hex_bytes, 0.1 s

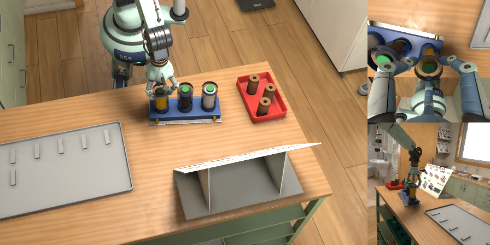R -70 1127 913, -1 100 0, -97 0 26, 51, tips 0 -33 146, 29 16 146, -29 17 147. Base. Camera 1276, 1 83 56, 100 -1 0

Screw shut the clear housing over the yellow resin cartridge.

7FE7FF80E7FE807AE5BF5800800800800800800800800800800800800
